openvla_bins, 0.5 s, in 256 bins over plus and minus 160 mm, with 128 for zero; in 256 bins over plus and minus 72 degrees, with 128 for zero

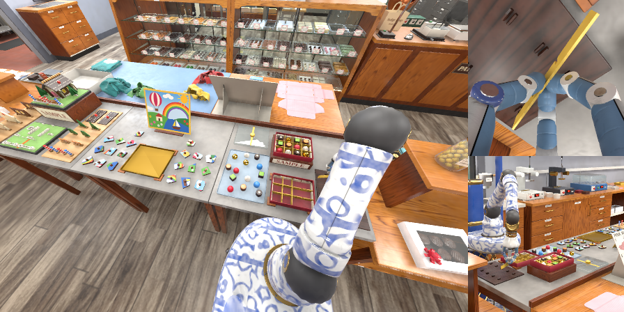R 478 88 746, 2 67 74, -7 -74 67, 0, tips 0 -9 146, 6 5 145, -6 5 146. Base. Camera 714, 0 -61 -80

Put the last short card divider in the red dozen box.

77 146 114 130 91 76 0 128 128 128 128 128 128 128 128 128 128 128 128
